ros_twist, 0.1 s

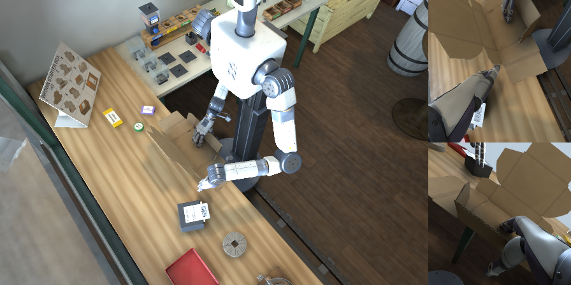R 235 -24 810, 13 14 -98, 98 13 15, 96, tips 15 -10 124, 21 104 125, 4 104 125, -12 104 122, -27 101 104. L 397 287 921, -15 46 -87, -21 85 48, 28, tips 56 -104 74, 26 -140 101, 4 -154 102, -17 -145 98, -39 -121 88. Base. Camera 759 661 2244, -33 -39 -86, -77 63 2

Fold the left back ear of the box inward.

right_twist: {linear: {x: 0.000, y: 0.000, z: 0.000}, angular: {x: 0.00, y: 0.00, z: 0.00}}
right_gripper: {position: 0.084}
right_thumb: {thumb_x: 0.000, thumb_y: 0.000, thumb_z: 0.000}
right_index: {index_x: 0.000, index_y: 0.000, index_z: 0.000}
right_middle: {middle_x: 0.000, middle_y: 0.000, middle_z: 0.000}
right_ring: {ring_x: 0.000, ring_y: 0.000, ring_z: 0.000}
right_little: {little_x: 0.000, little_y: 0.000, little_z: 0.000}
left_twist: {linear: {x: 0.000, y: 0.000, z: 0.000}, angular: {x: 0.00, y: 0.00, z: 0.00}}
left_gripper: {position: 0.028}
left_thumb: {thumb_x: 0.000, thumb_y: 0.000, thumb_z: 0.000}
left_index: {index_x: 0.000, index_y: 0.000, index_z: 0.000}
left_middle: {middle_x: 0.000, middle_y: 0.000, middle_z: 0.000}
left_ring: {ring_x: 0.000, ring_y: 0.000, ring_z: 0.000}
left_little: {little_x: 0.000, little_y: 0.000, little_z: 0.000}
cmd_vel: {linear: {x: 0.000, y: 0.000}, angular: {z: 0.00}}
